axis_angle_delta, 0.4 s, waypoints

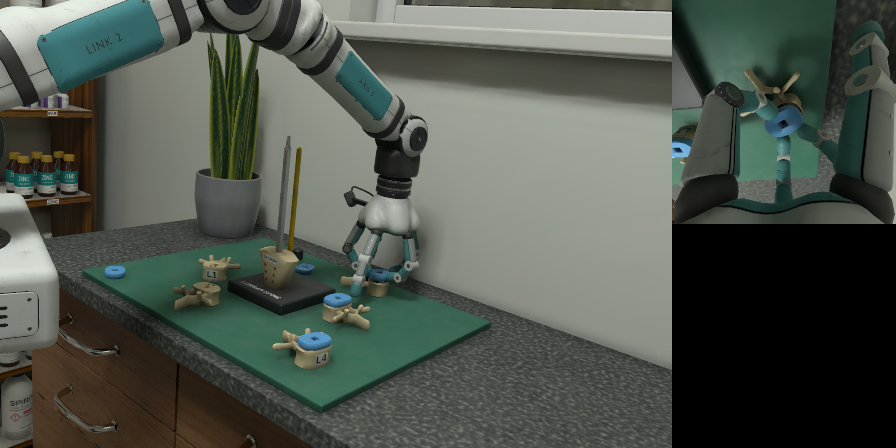R 725 151 43, 0 2 -100, 75 -66 -2, 32, tips 0 -24 133, 101 -33 139, 15 19 133, -14 19 133, -93 -30 143. Base. Camera 87 -687 391, 52 82 -24, 85 -51 10

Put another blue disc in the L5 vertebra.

position: 0.0 0.0 -0.3; rotation: 0.28 -0.96 0.02 0.1; gripper: 1.7; thumb: 0.0 0.5 -0.3; index: -0.3 0.1 0.2; middle: -0.1 -0.4 -0.2; ring: 0.2 -0.3 -0.2; little: 0.0 0.0 0.0
base: 0.0 0.0 0.0
